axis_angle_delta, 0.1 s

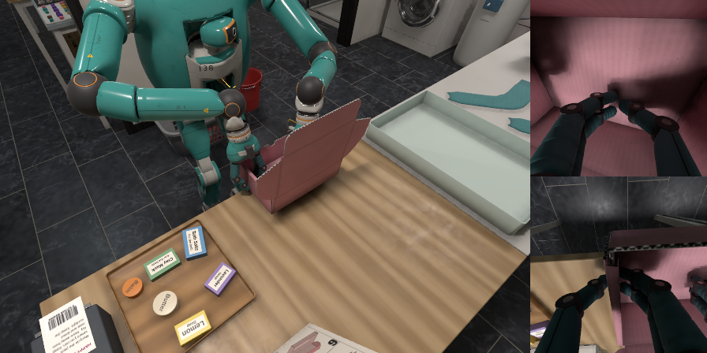R 525 -109 838, 26 4 -97, -5 100 2, 10, tips 0 -20 150, 12 7 148, -12 7 148. L 555 42 821, 26 -24 -94, -4 97 -26, 1, tips 0 8 144, 12 -10 147, -12 -10 147. Base. Camera 1008 -363 1480, -56 35 -75, 54 84 -2

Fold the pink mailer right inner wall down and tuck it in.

right position: 0.1 -0.6 -0.2; rotation: -0.79 0.27 -0.55 0.7; gripper: 0.0; thumb: 0.0 0.8 -0.3; index: 0.0 -1.0 -0.6; middle: 0.0 -1.1 -0.6
left position: -0.2 0.4 -1.3; rotation: 0.62 0.76 0.18 1.1; gripper: 2.3; thumb: 0.0 2.2 0.7; index: 0.0 0.0 0.0; middle: 0.0 0.0 0.1
base: 0.0 0.0 0.0
